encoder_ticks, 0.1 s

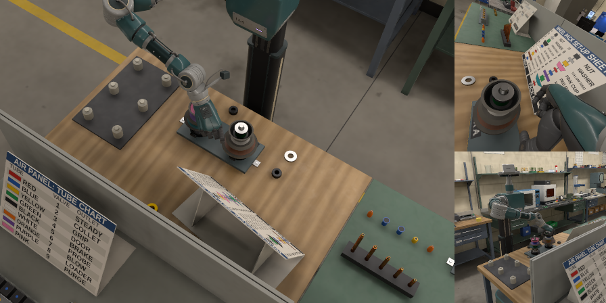R joints 91 30 -110 116 60 -36 55, 416 105 998, -18 16 -97, 63 78 1, 38, tips 15 11 113, 15 83 114, 6 44 74, -10 40 66, -22 39 59. Torso joints 789. Base. Camera 1266 632 2506, -45 -26 -85, -55 83 4
3079,2385,795,3373,2733,1637,2672,38,15,11,113,15,83,114,6,44,74,-10,40,66,-22,39,59,789,0,0,2048

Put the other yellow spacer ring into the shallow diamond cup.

3030,2404,806,3302,2712,1658,2703,38,15,11,113,15,83,114,6,44,74,-10,40,65,-21,39,59,789,0,0,2048
